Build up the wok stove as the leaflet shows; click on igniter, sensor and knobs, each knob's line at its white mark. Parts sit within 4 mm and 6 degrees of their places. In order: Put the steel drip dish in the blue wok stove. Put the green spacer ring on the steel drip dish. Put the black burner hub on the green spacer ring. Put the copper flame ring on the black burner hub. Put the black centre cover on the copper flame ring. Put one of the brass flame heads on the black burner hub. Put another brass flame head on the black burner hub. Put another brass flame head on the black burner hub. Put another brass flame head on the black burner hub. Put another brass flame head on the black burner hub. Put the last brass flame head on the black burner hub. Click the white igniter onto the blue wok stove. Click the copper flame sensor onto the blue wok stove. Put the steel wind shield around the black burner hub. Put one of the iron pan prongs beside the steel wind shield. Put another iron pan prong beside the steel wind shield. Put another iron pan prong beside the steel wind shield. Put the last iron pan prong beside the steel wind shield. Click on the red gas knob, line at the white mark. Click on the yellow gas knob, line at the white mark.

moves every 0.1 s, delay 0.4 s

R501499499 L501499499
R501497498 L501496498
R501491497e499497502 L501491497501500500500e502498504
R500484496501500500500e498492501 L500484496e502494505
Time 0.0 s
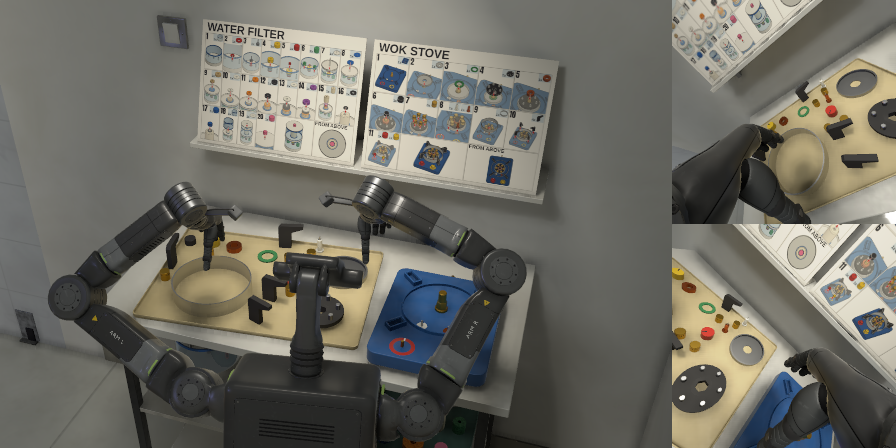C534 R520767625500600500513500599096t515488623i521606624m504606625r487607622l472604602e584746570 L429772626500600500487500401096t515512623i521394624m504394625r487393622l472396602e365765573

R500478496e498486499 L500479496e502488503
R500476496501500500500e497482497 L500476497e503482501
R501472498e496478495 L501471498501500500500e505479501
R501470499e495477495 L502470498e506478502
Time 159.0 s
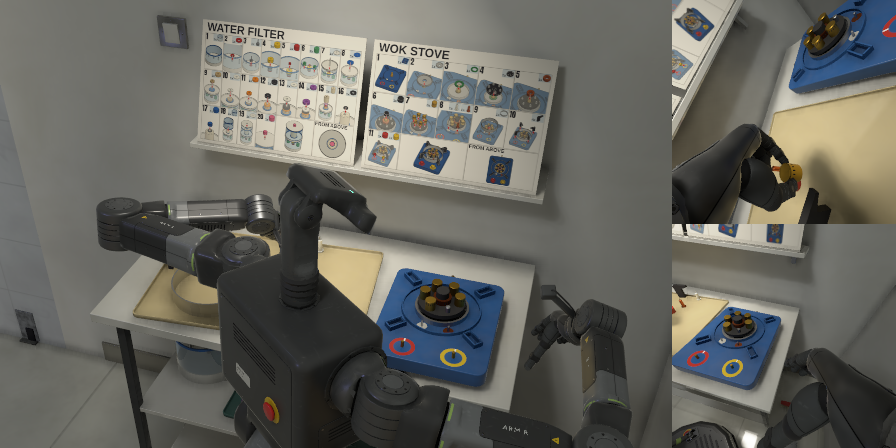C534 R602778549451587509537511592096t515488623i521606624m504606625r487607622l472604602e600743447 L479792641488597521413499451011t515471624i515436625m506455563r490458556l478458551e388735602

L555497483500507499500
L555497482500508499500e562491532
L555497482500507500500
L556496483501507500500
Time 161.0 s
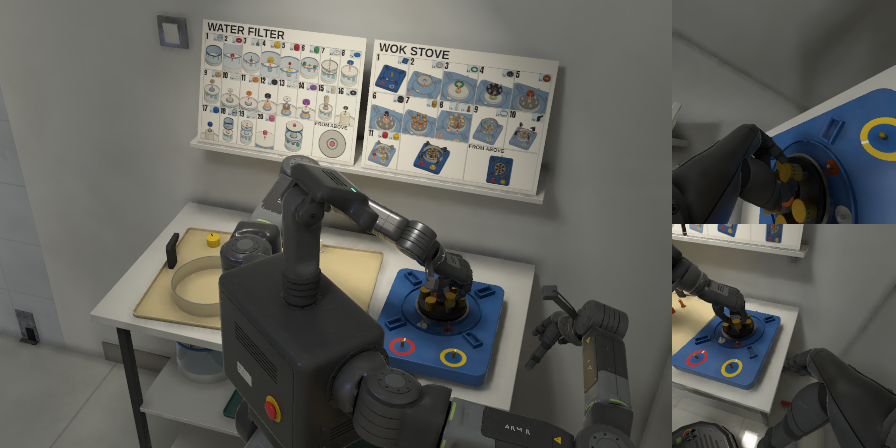C534 R603778549451586509537511592096t515488623i521606624m504606625r487607622l472604602e600742447 L569796614496597525401499488011t515471624i515436625m506455563r490458556l478458551e479732637

L498499500
hold
Lt500487496r500499499
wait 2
L498500499499500501500
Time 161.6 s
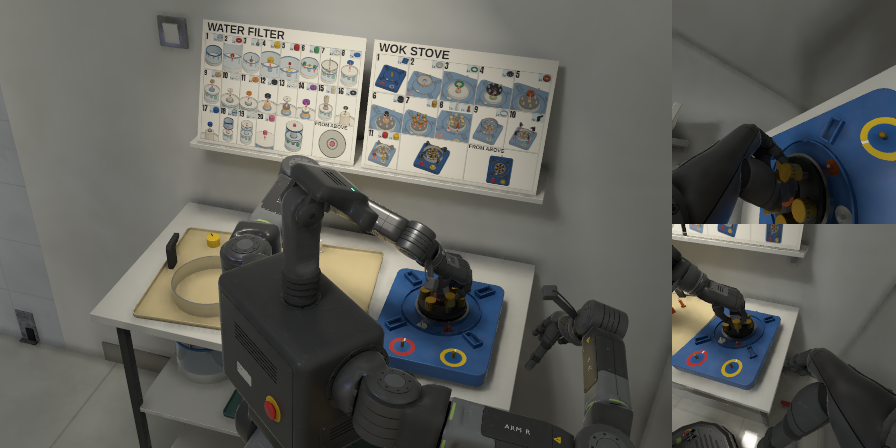C534 R603778549451586509537511592096t515488623i521606624m504606625r487607622l472604602e600742447 L569796614496597525401499488011t515471624i515436625m506455563r490458556l478458551e479732637

L498502499
L498504500
L499505500
L499505500
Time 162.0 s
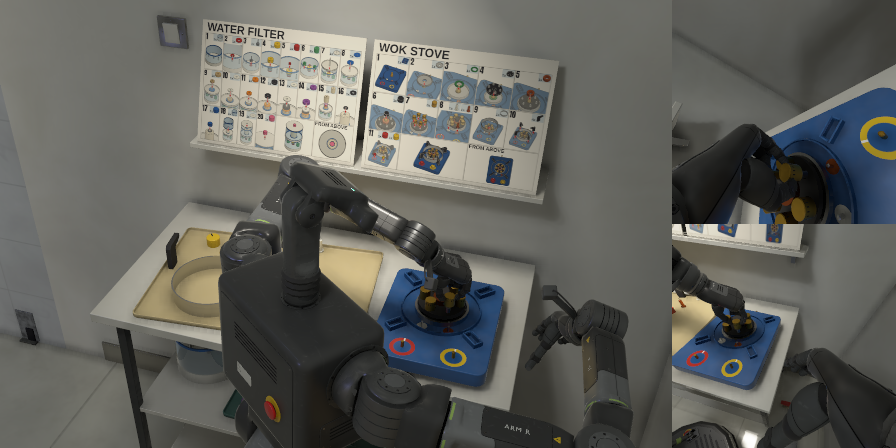C534 R603778549451586509537511592096t515488623i521606624m504606625r487607622l472604602e600742447 L569796614496597525401499488011t515471624i515436625m506455563r490457556l478458551e479732637

L499505499
L499505499
L499505500
L499505500
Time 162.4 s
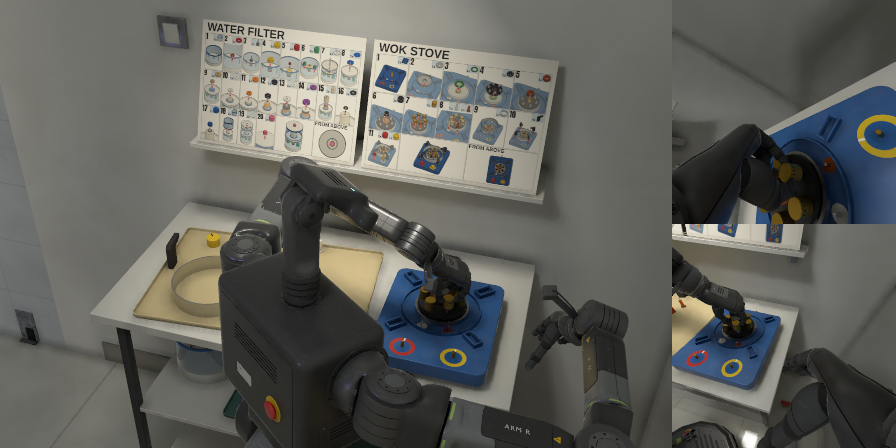C534 R603778549451586509537511592096t515488623i521606624m504606625r487607622l472604602e600742447 L568798614495597524401498488011t515471624i515436625m506455563r490457556l478458551e479732637

L499505500
L499505500
L499504500
hold
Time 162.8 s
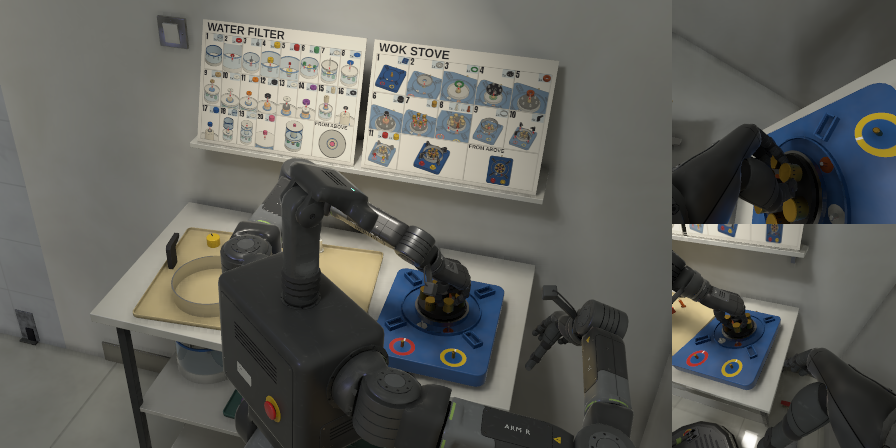C534 R603778549451586509537511592096t515488623i521606624m504606625r487607622l472604602e600742447 L568801613495597524401498488011t515471624i515436625m506455563r490457556l478458551e479734637

hold
L499502500t501493499i501506499
Lt501500500i500501500
Lt500501500i500499500
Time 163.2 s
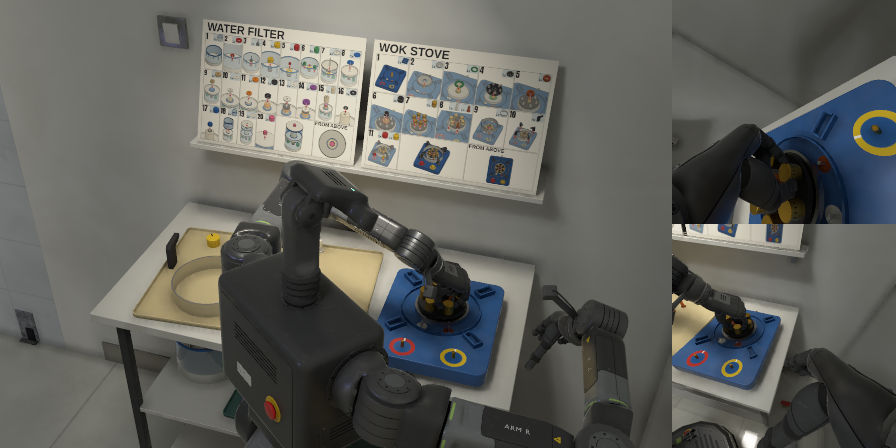C534 R603778549451586509537511592096t515488623i521606624m504606625r487607622l472604602e600742447 L568802614496597524401498488011t514471624i515436625m506455563r490457556l478458551e479735637

L499500500t500501500i500498500
L499498500t500502500i500498500
L499495500t500502500i500498500
L498488500
L497480501i500498500m500501504r500501502l500501502
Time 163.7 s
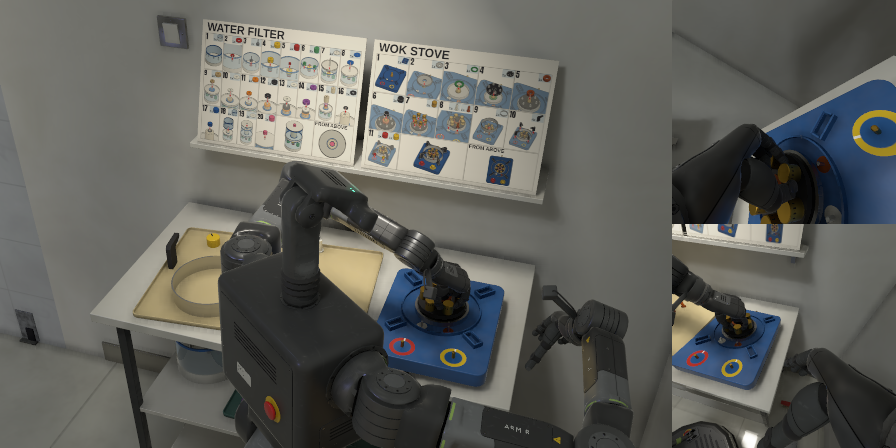C534 R603778549451586509537511592096t515488623i521606624m504606625r487607622l472604602e600742447 L568803613496597524401498488013t514473624i515435625m506455563r490457556l478458551e479735637

L492475507500499500500t501501500i500498500m500502507r500502506l500501503e489485503
L485475516500497500500i500498500m500501507r500502506e482484504
L475481527501495500500t501501500m500500505r500501503l501501506
L468488535501494500500i500499500m500499505r500500502
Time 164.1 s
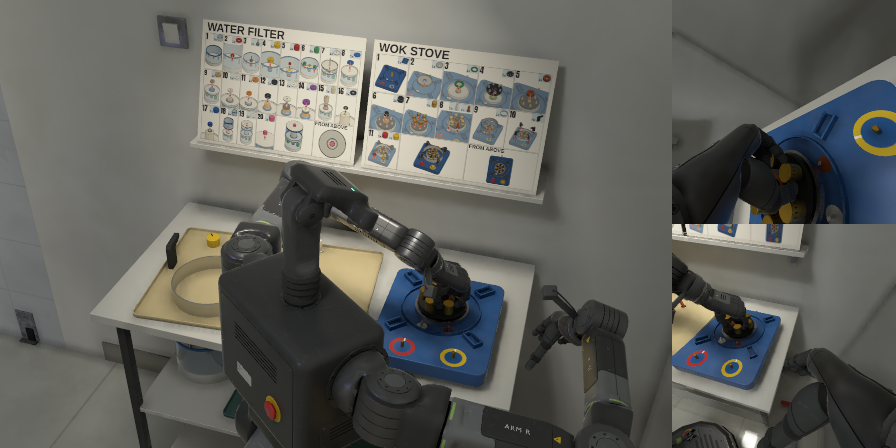C534 R603778549451586509537511592096t515488623i521606624m504606625r487607622l472604602e600742447 L568801614495597524401498488016t514475624i515433625m506455563r490457556l478458551e479735637

L463495540501493500500m500500502r500500502
L461501542501493500500m500500502
L460504543502493500500m500500502r500500502l500501501e455500500
L461505543502493501500r500500502
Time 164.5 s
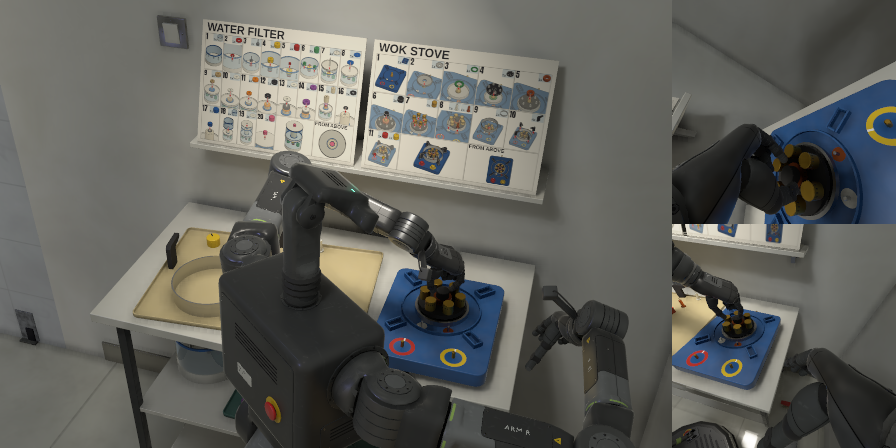C534 R603778549450586509537511592096t515488623i521606624m504606625r487607622l472604602e600742447 L563793619495597524401498485017t515476624i515430625m506457570r490459561l478460555e472729639

L462505542502492501500r500500502
L462506542501492500500
L461508542502492500500
L461508543502493500500
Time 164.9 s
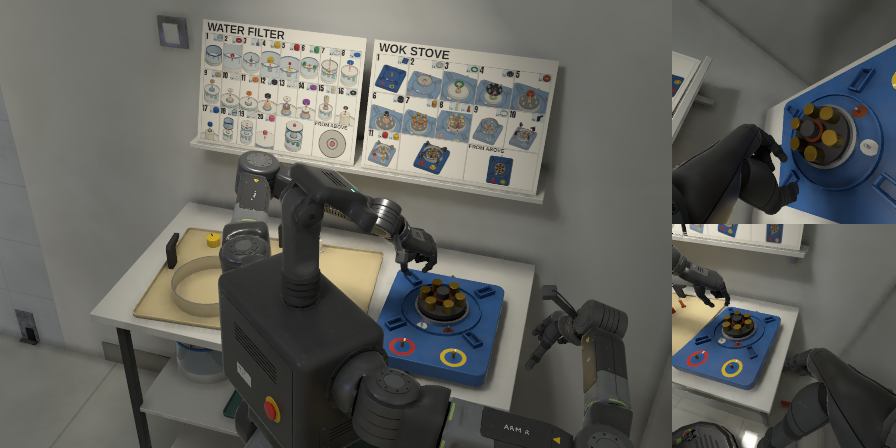C534 R603778549451586509537511592096t515488623i521606624m504606625r487607622l472604602e600743447 L548792636493596525403499475018t515476624i515429625m507457573r490459564l479461559e453730640

L461509543502493501500e470502491
L462509542502493501500e476500492
L462509541502492501500
L462510541502492500500
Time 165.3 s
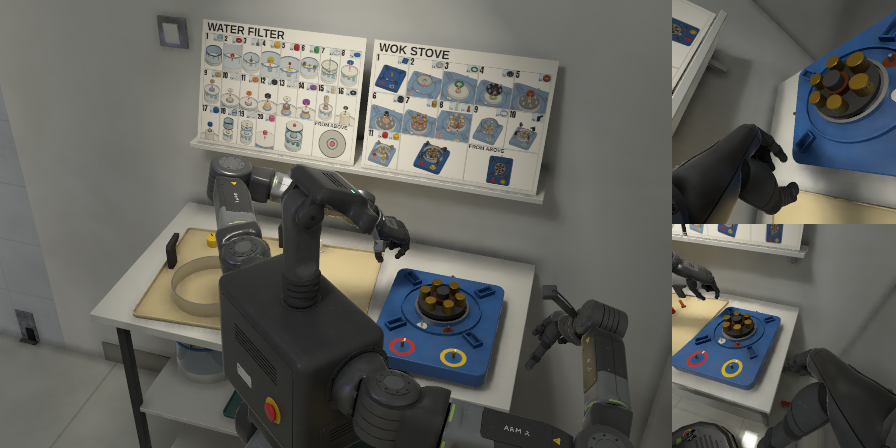C534 R603778549451586509537511592096t515488623i521606624m504606625r487607622l472604602e600743447 L533795654490596526406499465018t515476624i515429625m507457574r490459565l479461560e438732638

L463510541502493500500
L463511541501493500500
L464511539501493501500
L468509535502494501500
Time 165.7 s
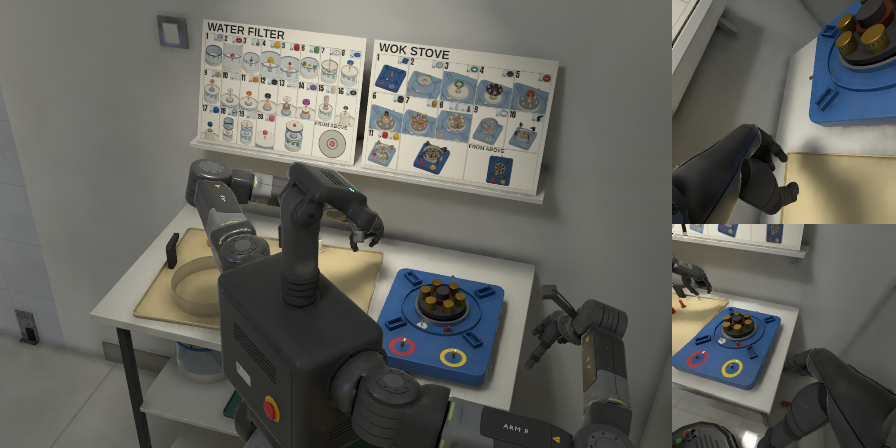C534 R603778549451586509537511592096t515488623i521606624m504606625r487607622l472604602e600742447 L517800671486595527410499456018t515476624i515429625m507457574r490459565l479461560e427733635

L472508530502495501500
L475508527501495500500
L480507522501496500500
L485505516501497500500
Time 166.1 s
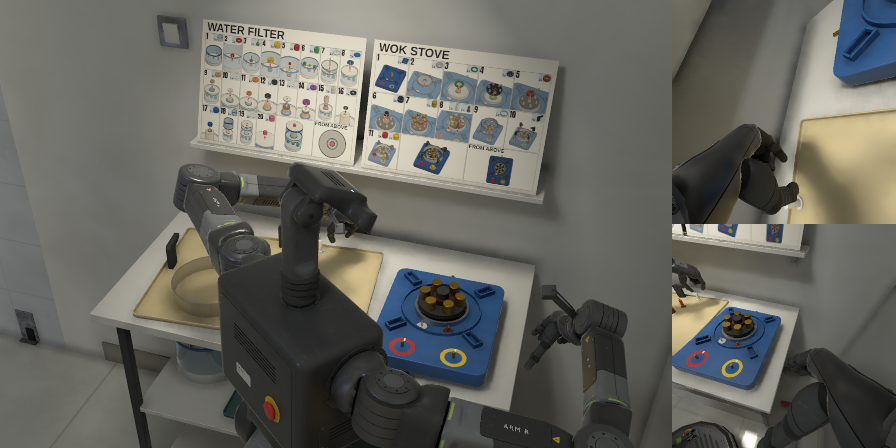C534 R602778550451586509537511592096t515488623i521606624m504606625r487607622l472604602e600742447 L503804688483595527415500447018t515476624i515429625m507457574r490459565l479461560e422734632

L491503508
L497500502501499500500
hold
hold
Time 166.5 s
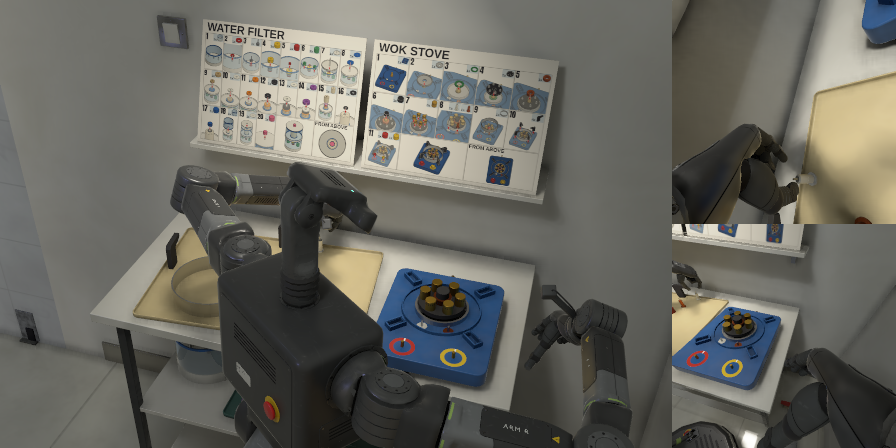C534 R602778550451586509537511592096t515488623i521606624m504606625r487607622l472604602e600742447 L492808699480594527419500441018t515476624i515429625m507457574r490459565l479461560e421735632

L500498499
L500500499i500501500
L501503498500500501500t500497500i500504500m500500499
L501508498t500499500i500502500m499500500
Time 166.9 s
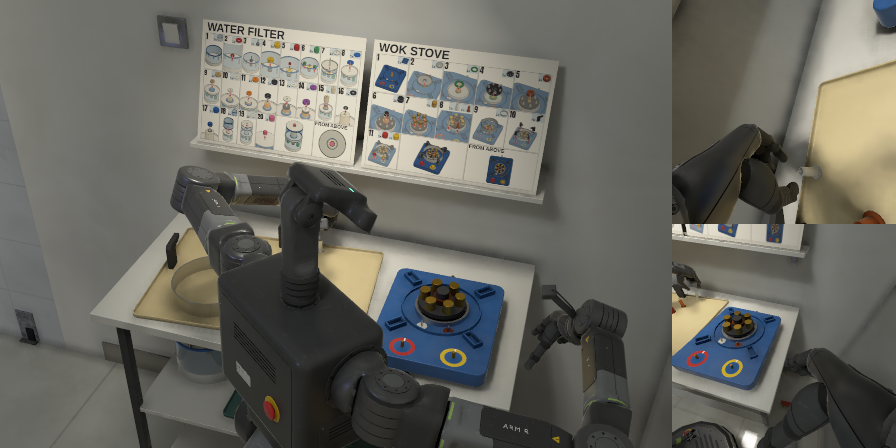C534 R603778550451586509537511592096t515488623i521606624m504606625r487607622l472604602e600742447 L490809702480594528420500440018t515476624i515429625m507457574r490459565l479461560e421735632

L501513498t500499500i500502500
L500516498t501493499i501508498m500500498r500500499l500499499
L500516498t500501501i500501500m500499500r500500501l500499500
L500514499t500496499i500505499m500500499r500500499l500500499
L500511499t499502501i499497501m500500502r500500501l500500501
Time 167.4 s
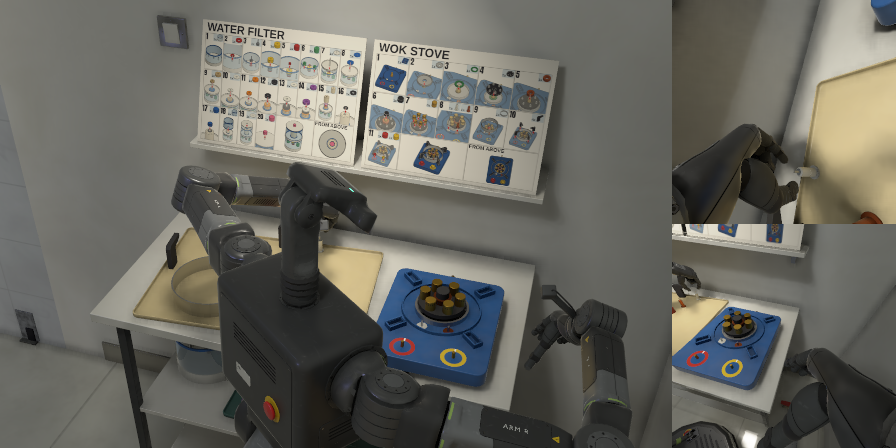C534 R602778550451586509537511592096t515488623i521606624m504606625r487607622l472604602e600742447 L490811702479594527420500440015t515474624i515432625m506457574r490459565l479461560e422735632

L500508499m500500501
hold
hold
hold
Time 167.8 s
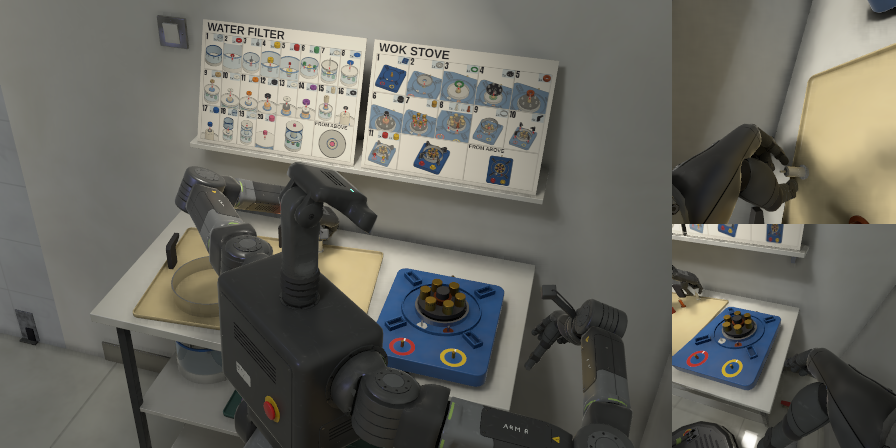C534 R602778550451586509537511592096t515488623i521606624m504606625r487607622l472604602e600742447 L490818701479594527420500440012t516472624i516435625m506456573r490459565l478461559e424736633

hold
hold
L500498498
L501498498
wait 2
L500498499
hold
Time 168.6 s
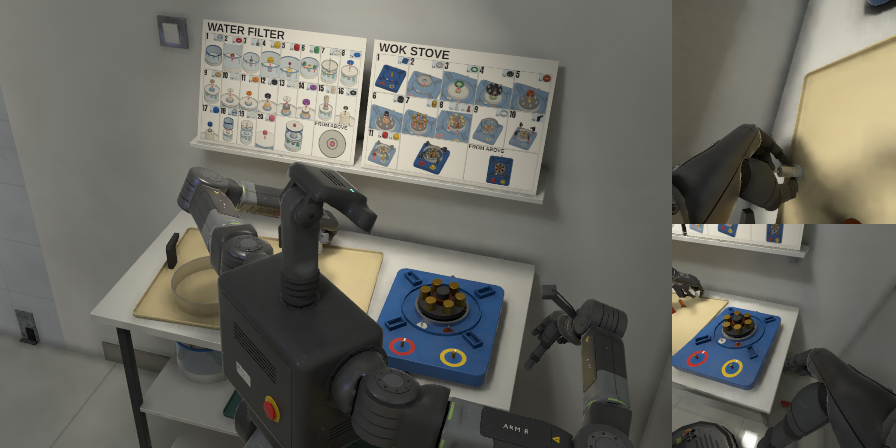C534 R603778550451586509537511592096t515488623i521606624m504606625r487607622l472604602e600742447 L490820701479594527420500440014t515473625i515433625m506457574r490459566l478461560e425737634

Lt500496500i500503500
Lt500494500i500505500
Lt500494500i500505500
Lt500495500i500505500
Lt500495500i501505500
Lt500495500i501505500
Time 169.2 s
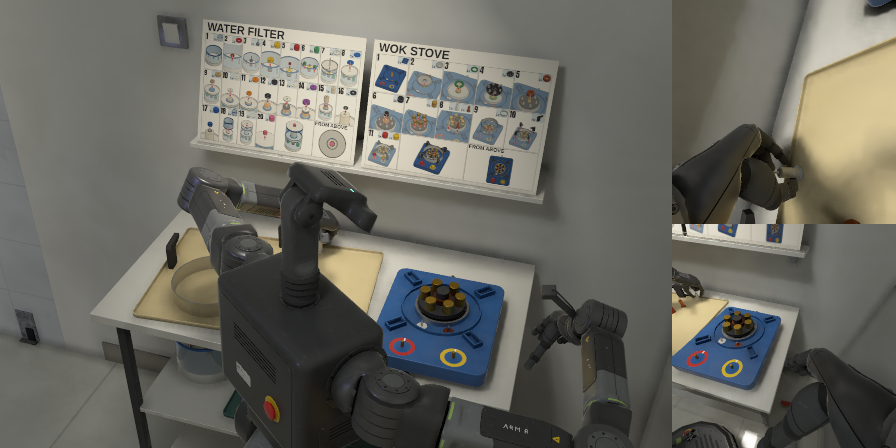C534 R603778550451586509537511592096t515488623i521606624m504606625r487607622l472604602e600742447 L491820701479594527420500440011t515471625i515434625m506457574r490459566l478461560e425737634

Lt500497499i500503499
Lt501492497i501509497m500500498r500500498l501500498
Lt501486495i502514495m500500497r500500497
Lt502484494i503515494m500500497l501500497
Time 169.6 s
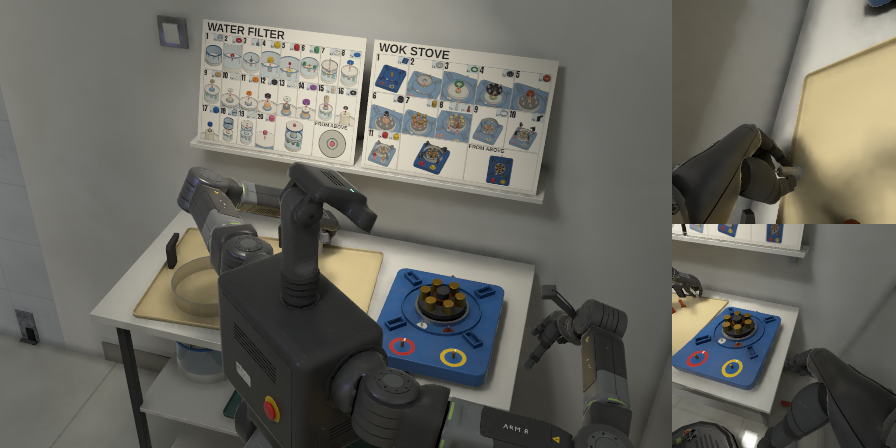C534 R603778550451586509537511592096t515488623i521606624m504606625r487607622l472604602e600742447 L491820701479594528420500440003t515466625i516440626m506457574r490459566l478461560e425737634

Lt502484494i503516494m500500497r500500497
Lm500500497r500500497l501500497
Lm500500497r500500497
Lm500500497r500500497l500500498
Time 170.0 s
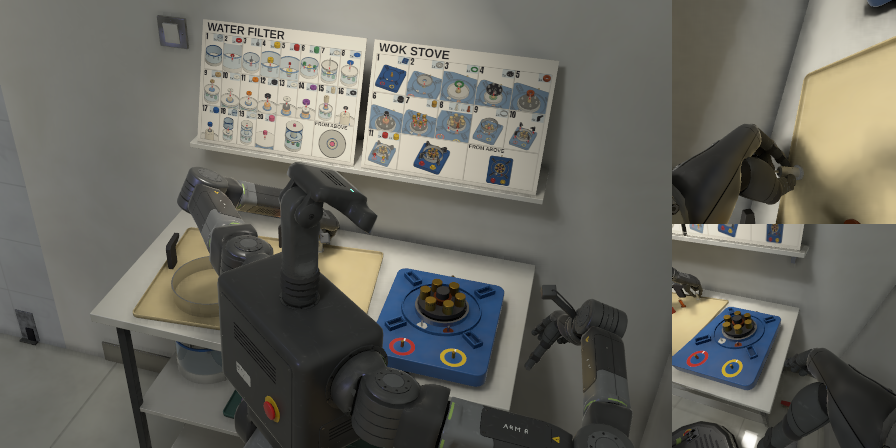C534 R603778550451586509537511592096t515488623i521606624m504606625r487607622l472604602e600742447 L491820701479594527420500440001t515465624i516441625m506456572r490459564l479461558e425737634

Lm500500497r500500497l500500498
hold
L500494498m500500497r499499498l500499498
L501485497500501500500
L504478492500503500500
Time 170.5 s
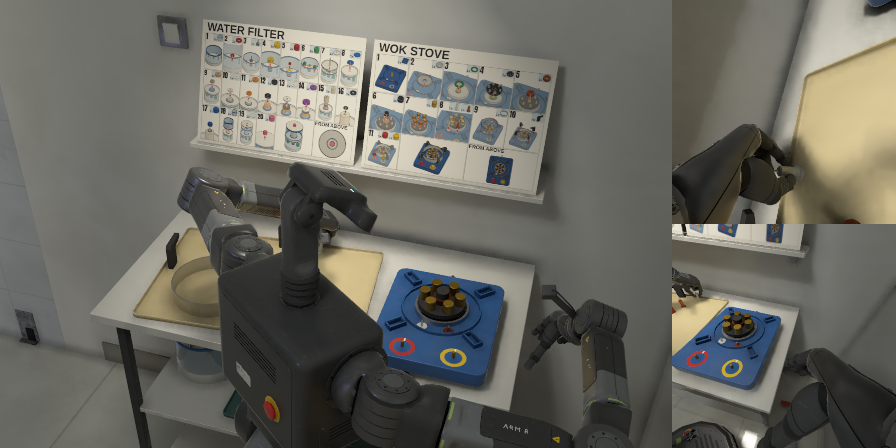C534 R603778550451586509537511592096t515488623i521606624m504606625r487607622l472604602e600742447 L491820701479594527420500440001t515464624i516441625m506456567r491460560l479461554e425737634

L511476483500507499500m500499498r500499499l500499499
L518479471500511500500
L524481462500514500500
L528482456500517500500r500499499
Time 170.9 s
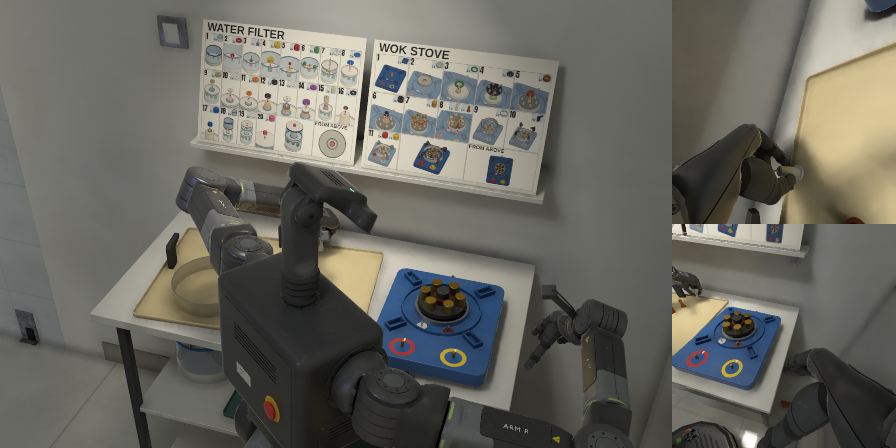C534 R603778550451586509537511592096t515488623i521606624m504606625r487607622l472604602e600742447 L491817701479594528419500441001t515464624i516441625m506456564r490459557l479460552e424736633

L529484453500519500500
L531484452500519499500
L532485451500520499500
L531485451500519500500
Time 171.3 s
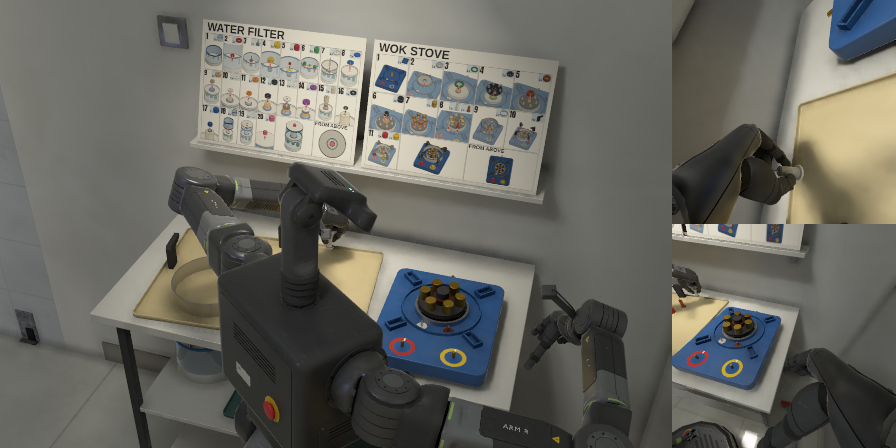C534 R603778550451586509537511592096t515488623i521606624m504606625r487607622l472604602e600742447 L499809689484594531411500454002t515464624i516441625m506455563r490458557l478459551e420735631

L530486452500519500500e508497505
L531486452499519500500e511496507
L531487452499520499500e515496508
L532489451499520500500e518496509
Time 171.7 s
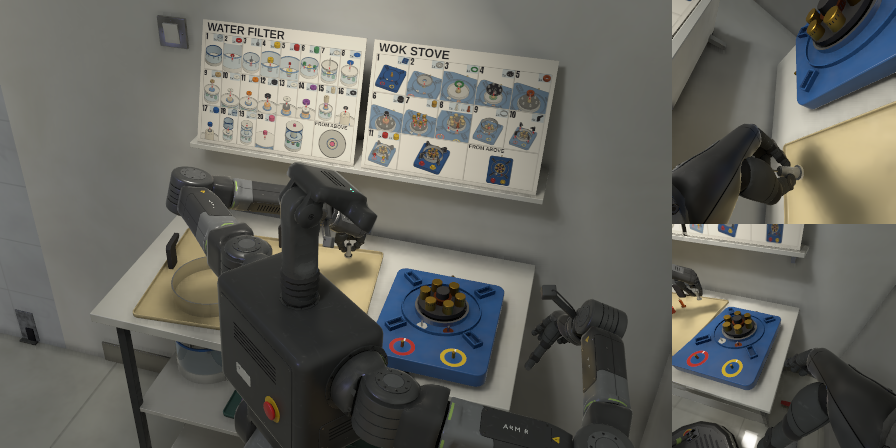C534 R603778549451586509537511592096t515488623i521606624m504606625r487607622l472604602e600742447 L511803670494594534402501480002t515464624i516441625m506455563r490458556l478459551e418735630

L532488451500520499500
L532489451500519499500
L531491452500519500500
L531491451499520500500
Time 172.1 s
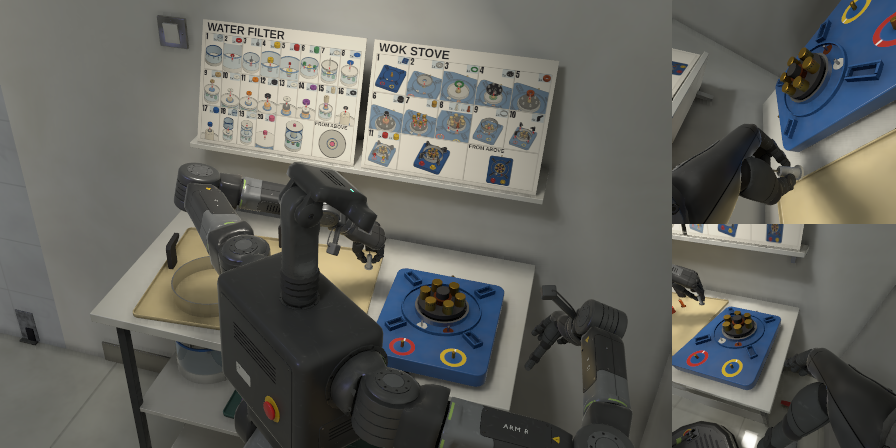C534 R603778549451586509537511592096t515488623i521606624m504606625r487607622l472604602e600742447 L524798651503594534400501506002t515464624i516441625m506455563r490458556l478459551e422733633

L531491452499520500500
L530492453500519499500e536494508
L529495456500518499500e537493507
L523504464500515499500
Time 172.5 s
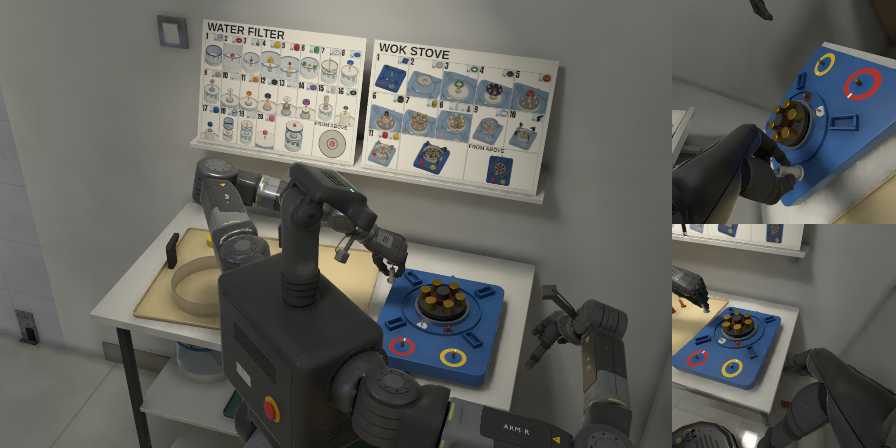C534 R603778549451586509537511592096t515488623i521606624m504606625r487607622l472604602e600742447 L537794632512594533405501533002t515464624i516441625m506455563r490458556l478459551e432732636

L516516474499510500500
L508523486499506500500t503485495r500499500
L503524494
L500519498
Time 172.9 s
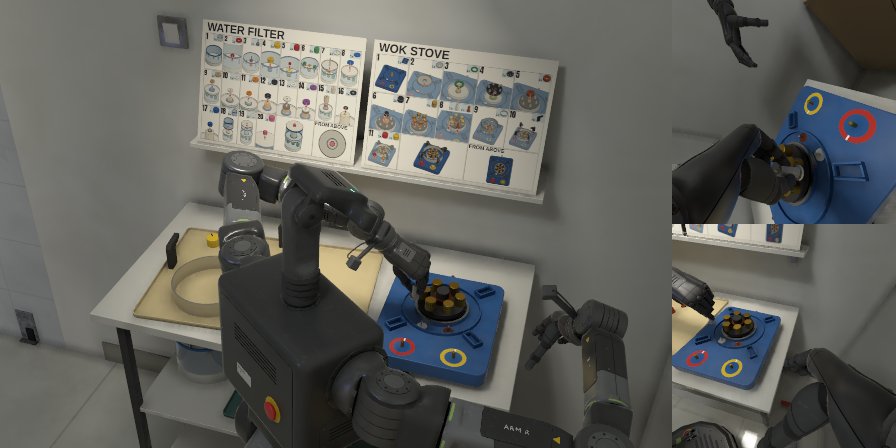C534 R603778549451586509537511592096t515488623i521606624m504606625r487607622l472604602e600743447 L549792614521594528417502556002t515464624i516441625m506455563r490458556l478459551e447730640

hold
hold
hold
hold
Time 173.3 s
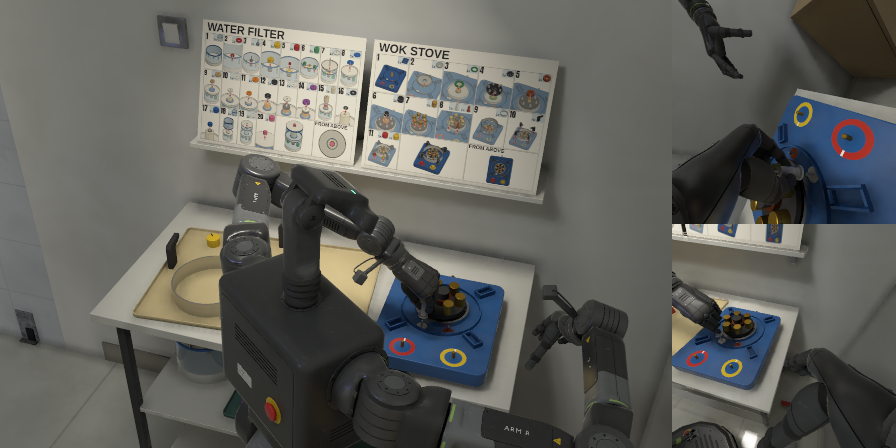C534 R603778549451586509537511592096t515488623i521606624m504606625r487607622l472604602e600743447 L553801609522594526422502562002t516464624i516441625m506455563r490457556l478459551e455733640

hold
L499499500
hold
L499500500
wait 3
L499499499501500498500
L498500499502500497500
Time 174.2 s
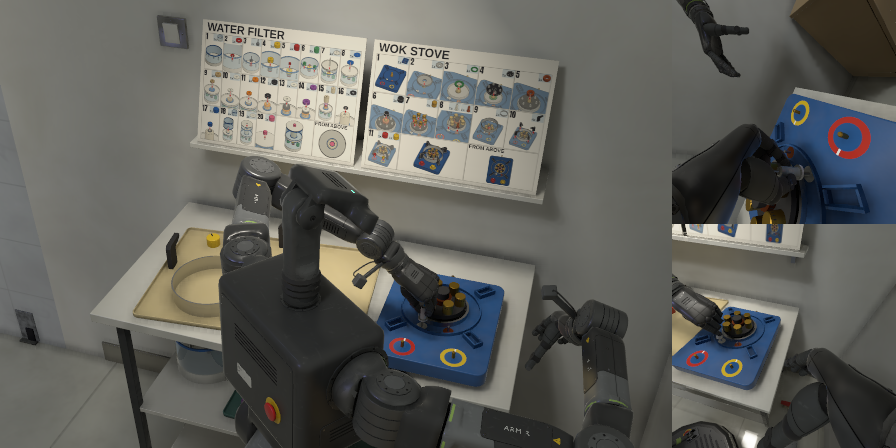C534 R603778549451586509537511592096t515488623i521606624m504606625r487607622l472604602e600743447 L553803609523594526422502562002t516464624i516441625m506455563r490457556l478459551e455734640

hold
hold
hold
hold
L500500500
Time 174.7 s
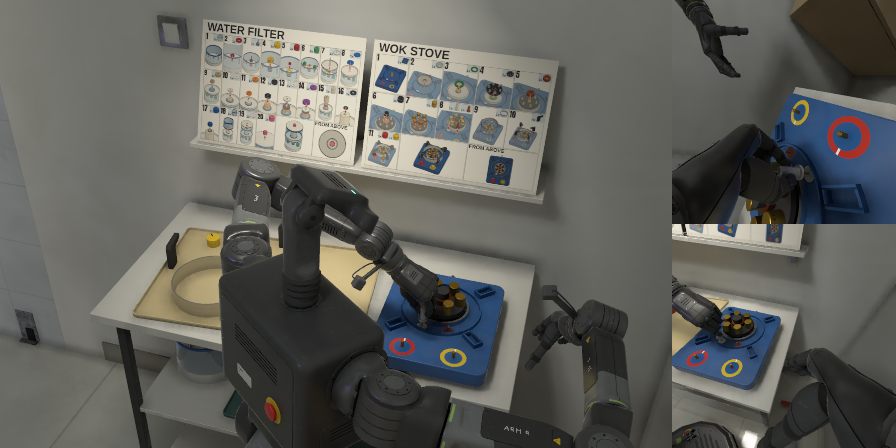C534 R603778549451586509537511592096t515488623i521606624m504606625r487607622l472604602e600743447 L553803609525593527422503562002t516464624i516441625m506455563r490457556l478459551e454734640

L499502500
L499504500
L499505499
L499505499
L499505499
L499505499
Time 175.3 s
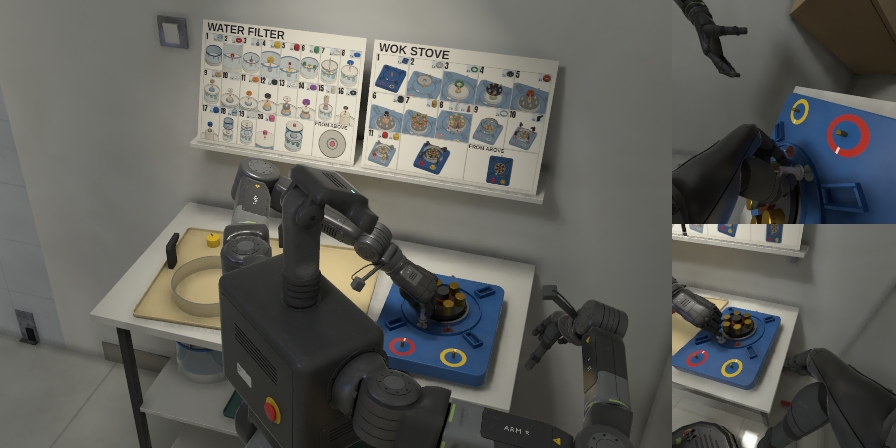C534 R603778549451586509537511592096t515488623i521606624m504606625r487607622l472604602e600743447 L553804609525593527422503562002t516464624i516441625m506455563r490457556l478459551e454735640

L499505499
L499505500
L500505500
L500504499
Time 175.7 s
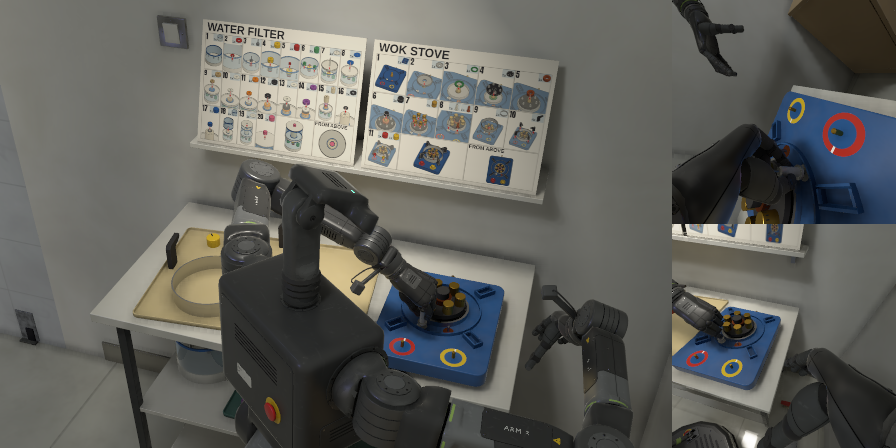C534 R603778549451586509537511592096t515488623i521606624m504606625r487607622l472604602e600743447 L552806609525593527422503562002t516464624i516441625m506455563r490457556l478459551e455736640

L499503499
L499499500
hold
hold
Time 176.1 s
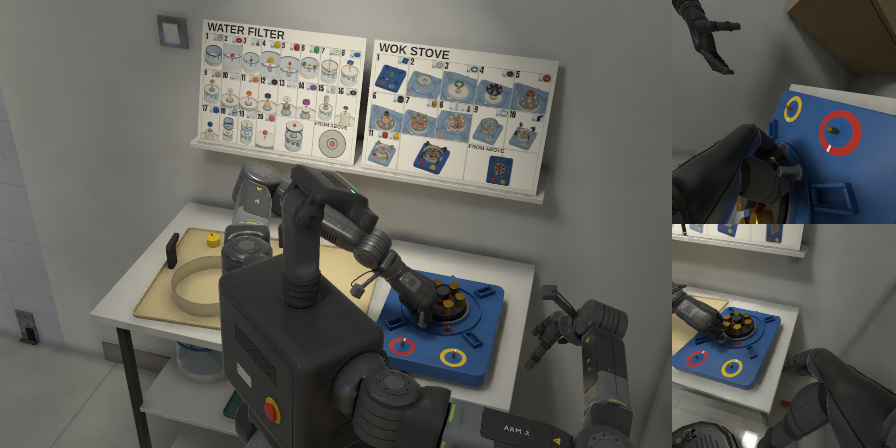C534 R603778549451586509537511592096t515488623i521606624m504606625r487607622l472604602e600743447 L553808609525593527422503562002t516464624i516441625m506455563r490457556l478459551e455737640

hold
L499499499
hold
L499501499
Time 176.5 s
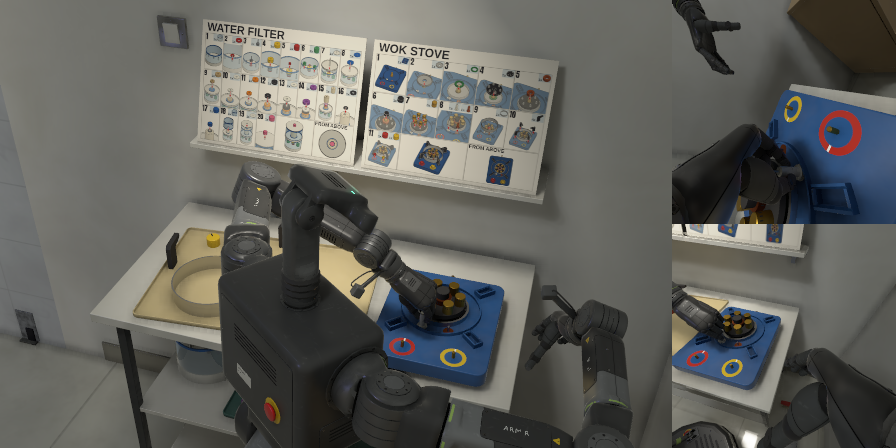C534 R603778549451586509537511592096t515488623i521606624m504606625r487607622l472604602e600743447 L553808609525593527422503562002t516465624i516441625m506455563r490457556l478459551e455737640

L499505499
L499509499
L499513499
L499517500
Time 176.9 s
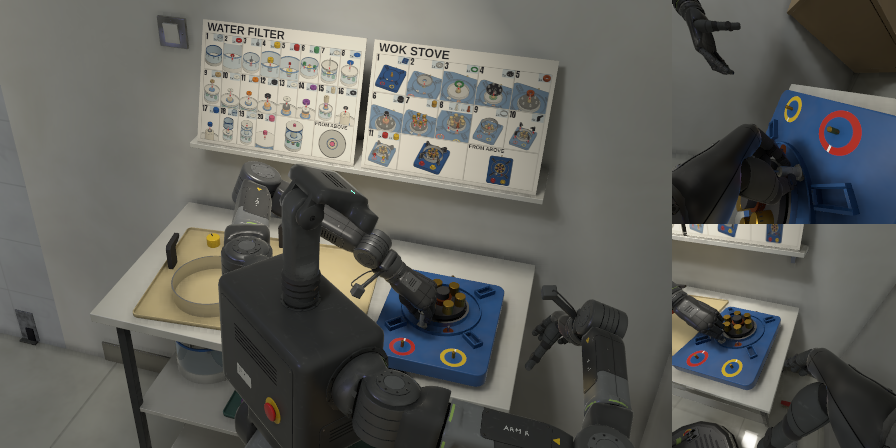C534 R603778549451586509537511592096t515488623i521606624m504606625r487607622l472604602e600743447 L553808609525593527422503562002t516465624i516441625m506455563r490457556l478459551e455737640

L500519500t502484495
L500517500
hold
L499510502
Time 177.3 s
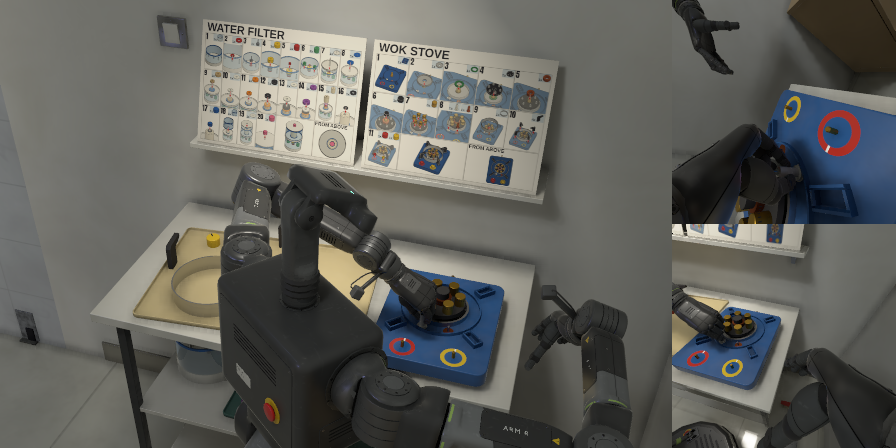C534 R602778549451586509537511592096t515488623i521606624m504606625r487607622l472604602e600743447 L553809609526593527422504562002t515465624i516442625m506455563r490457556l478459551e455738640

L500504502
L500499502
L500494502
L500492502
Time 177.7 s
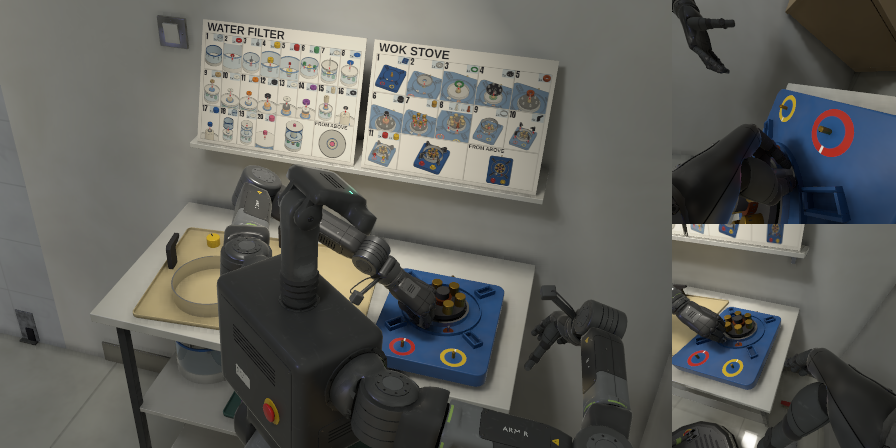C534 R602778549451587509537511592096t515488623i521606624m504606625r487607622l472604602e600743447 L552812608526592527422504562002t513466624i516444624m506455563r490457556l478459551e456740640

L501491501
L501491501
hold
hold
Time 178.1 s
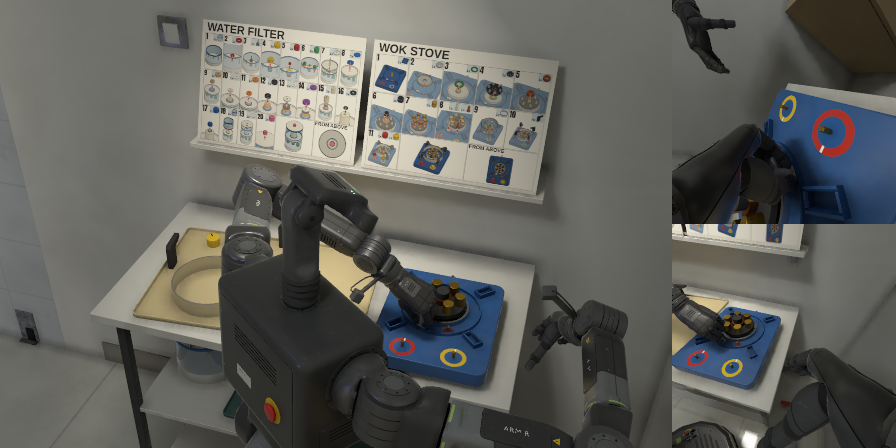C534 R603778549451586509537511592096t515488623i521606624m504606625r487607622l472604602e600743447 L552811608525593527422503562001t514465624i517443625m506455563r490457556l478459551e455739640

Lt500485495i502515494
hold
Lt500488496i501512495
L501494501t500496499i500505499
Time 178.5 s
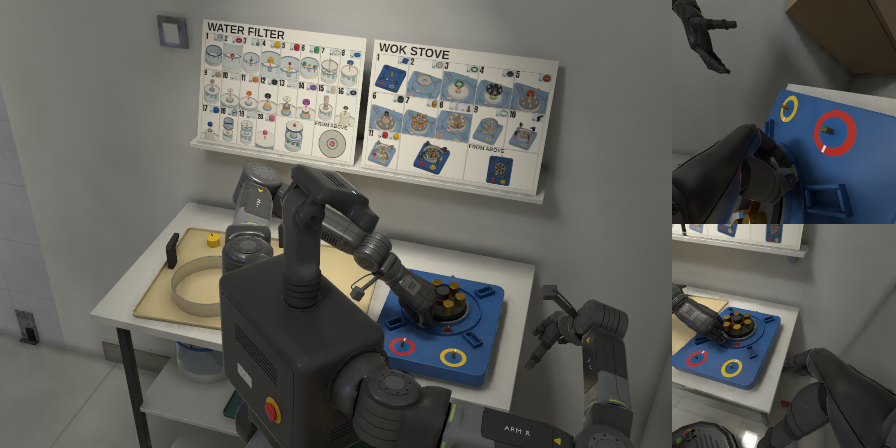C534 R603778549451586509537511592096t515488623i521606624m504606625r487607622l472604602e600743447 L552810609524593527422503562000t516464624i517442625m506455563r490457556l478459551e455738640

Lt500501500i499500500
Lt500501500i500499500
L501494500t500502499i500499499
L500495500t499502499i500499499
L500495499t499505500i499496500m500500501r500501501l500500501
L499489499t499507500i499493500m500501505r500502503
L498481499t500505500i499495500m500501504r500503504l501502505
L496472502500499500500t500502500m500501507r500501506l500501503
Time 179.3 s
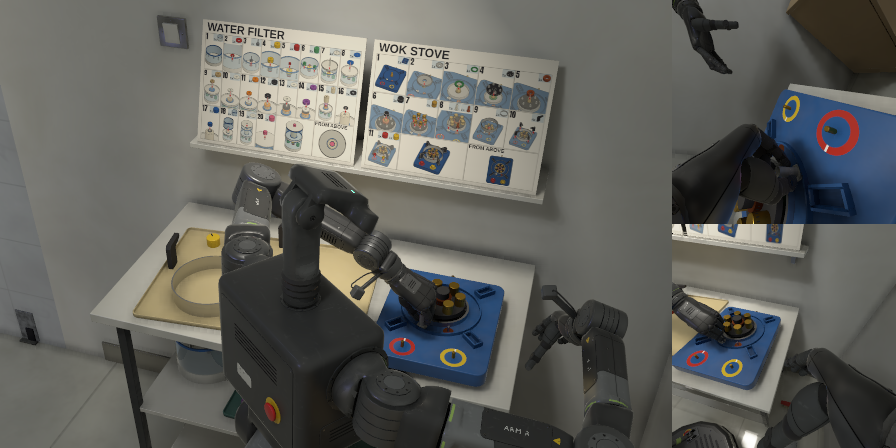C534 R603778549451586509537511592096t515488623i521606624m504606625r487607622l472604602e600743447 L552809609525593527422503562005t516467625i517440626m506455563r490457556l478459551e455738640

L493468507500498501500m500500504r500501505l501502504
L482474517499495501500i499500500m500499504r500500504l501501503
L470483529499492501500m500500502e460490495
L461494537498490502500m500500502r500500502l500500502
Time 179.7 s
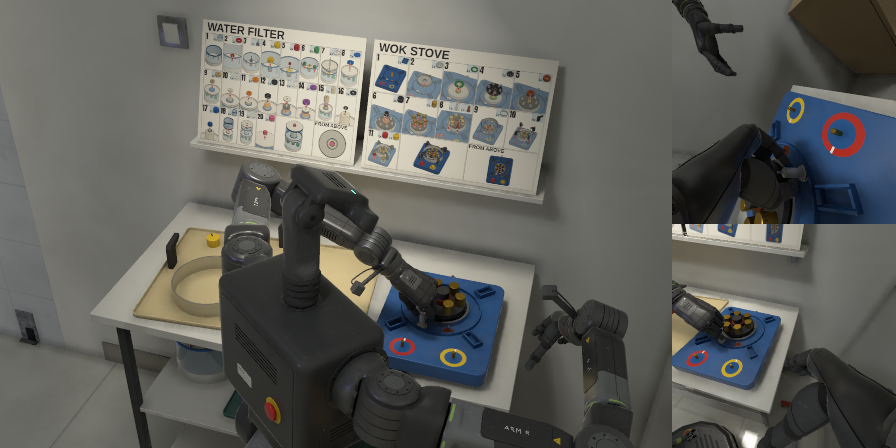C534 R603778549451586509537511592096t515488623i521606624m504606625r487607622l472604602e600743447 L552805609525593527422503562013t515473624i516434625m506456566r490459559l478459553e454736640

L460499540498490502500m500500502
L459503541498490502500m500500502l500500501
L459504541498489502500l500500501
L459504540498489502500m500500501
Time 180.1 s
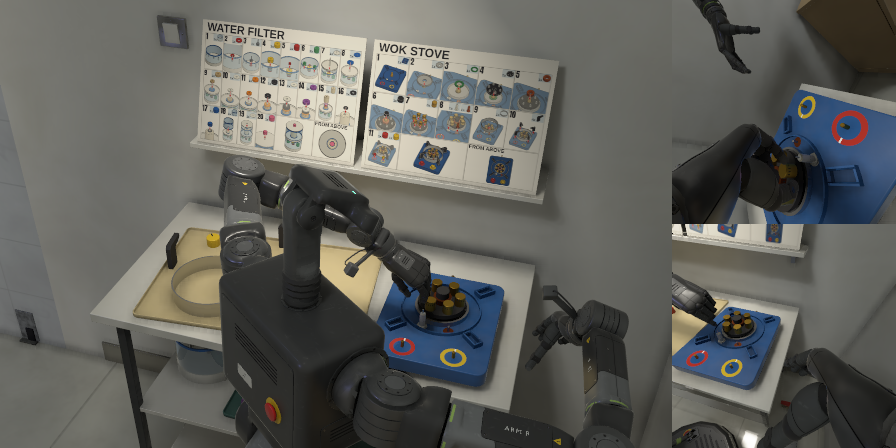C534 R603778549450586509537511592096t515488623i521606624m504606625r487607622l472604602e600743447 L546795615522593528418503557014t515473624i515433625m506456571r490460565l479461558e444732639

L459505540498489502500
L459506540498490502500
L460506540498490502500
L460507540497490502500
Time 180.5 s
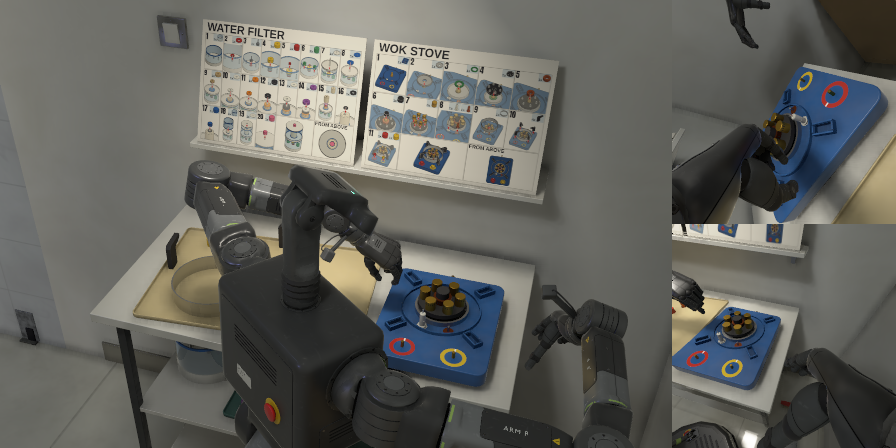C534 R603778549451586509537511592096t515488623i521606624m504606625r487607622l472604602e600743447 L532796630517594528411502546014t515473624i515433625m507456573r490460566l479461559e426733634

L460508540497489501500
L460509540498489501500
L460510539498490501500
L462509538498490501500
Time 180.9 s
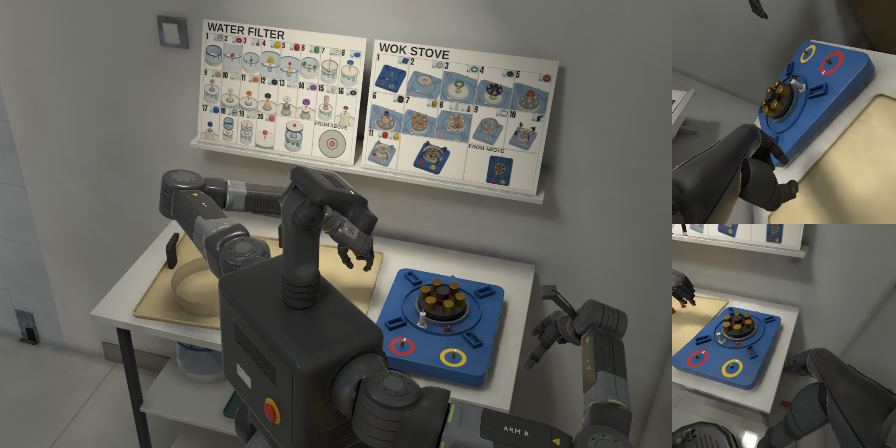C534 R602778549451586509537511592096t515488623i521606624m504606625r487607622l472604602e600743447 L513799648510596527405501531014t515473624i515433625m507456574r490460566l479461560e413735627

L466509534498491501500
L470509530499492501500
L474508526499493501500
L478508521499494501500
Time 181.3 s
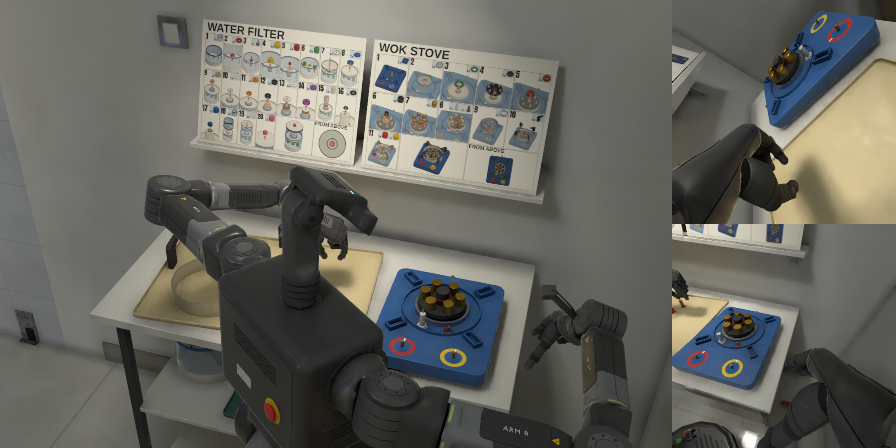C534 R602778549451586509537511592096t515488623i521606624m504606625r487607622l472604602e600743447 L497803664505597524401501517014t515473624i515433625m507456574r490460566l479461560e406736623

L483507516499495501500
L490504509
hold
hold
